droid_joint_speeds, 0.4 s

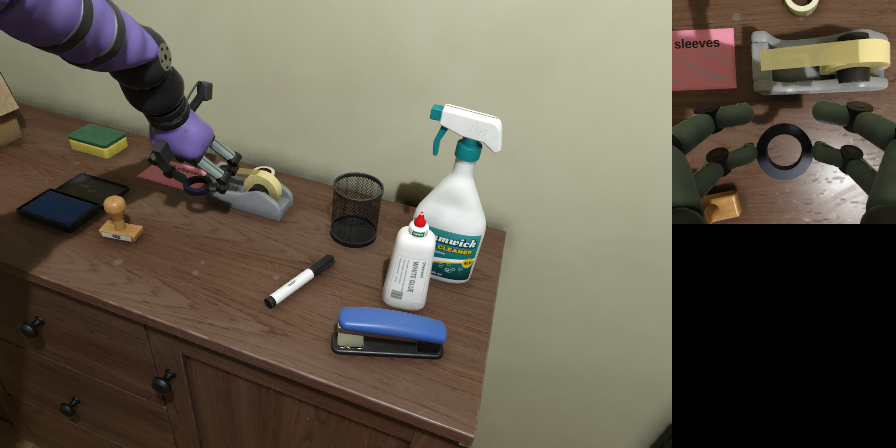R joints 23 39 26 90 -27 32 106, 699 -54 77, 41 -1 -91, -2 -100 0, 41, tips 18 -29 131, 18 28 131, -18 30 131, -18 -30 131. Torso joints 445. Camera 128 -469 518, 76 24 -61, 35 -93 7

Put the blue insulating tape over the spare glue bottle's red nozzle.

[0.01, -0.03, 0.02, -0.03, 0.03, 0.06, -0.03, 0.67, 0.000, 0.000, 0.000, 0.000, 0.000, 0.000, 0.000, -0.004, -0.002, 0.000, 0.000, 0.000, 0.000]
